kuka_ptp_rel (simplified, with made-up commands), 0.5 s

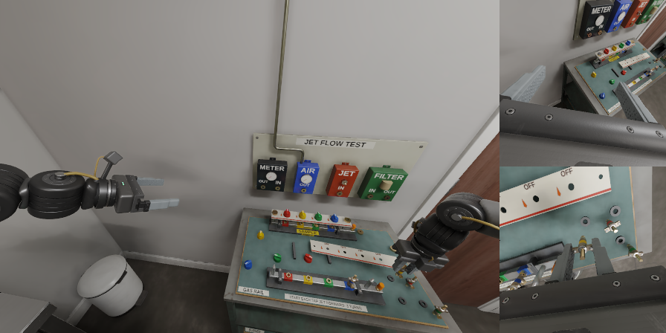R joints 93 84 -113 106 -70 -5 -47, 349 -570 110, 1 0 -100, -37 -93 0, 29. L joints 63 54 -38 125 -63 -4 -83, 535 180 387, 48 -73 -49, -83 -56 1, 110. Torso joints 799. Base. Camera 138 -12 715, 83 -11 -55, -14 -99 0

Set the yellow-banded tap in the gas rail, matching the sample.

R: PTP_REL {A1 5.33, A2 -7.61, A3 1.16, A4 15.86, A5 -6.21, A6 0.22, A7 45.03}
R: GRIP(19.2)
L: PTP_REL {A1 0.24, A2 0.00, A3 0.02, A4 -0.02, A5 -0.13, A6 0.13, A7 0.18}
SET_torso({t1 -1.5})
